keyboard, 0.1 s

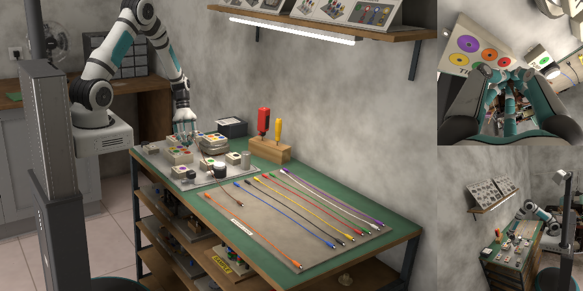R -117 714 1756, 15 90 -41, 32 -44 -84, 5, tips 0 -13 142, 11 -3 145, 6 7 144, -6 7 144, -10 -3 146. Base. Camera 817, 1 38 92, 100 -2 0

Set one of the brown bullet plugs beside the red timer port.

> f5 w1 z25
